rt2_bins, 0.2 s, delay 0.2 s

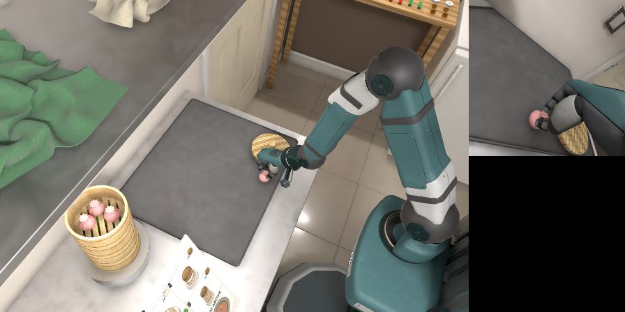R 472 -99 39, 3 -1 -100, 96 -27 3, 4, tips 15 32 125, 16 58 126, 7 43 73. Base. Camera 300 545 1016, 24 -54 -81, -87 -49 7

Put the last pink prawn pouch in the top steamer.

0 123 148 145 128 128 141 255 128 127 128 128 128 128 128 128 127 128 128 128
